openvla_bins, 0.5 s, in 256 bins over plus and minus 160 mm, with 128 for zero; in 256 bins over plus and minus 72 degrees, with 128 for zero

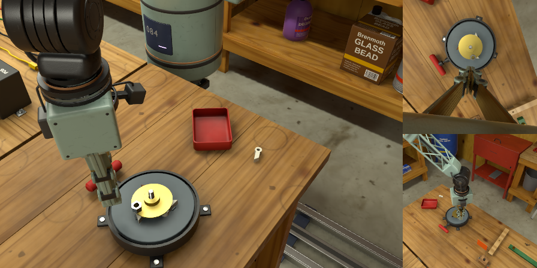R -159 105 676, 1 71 71, 27 68 -68, 0. Camera 660, -1 -71 -70

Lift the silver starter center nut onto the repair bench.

139 127 128 128 119 118 41
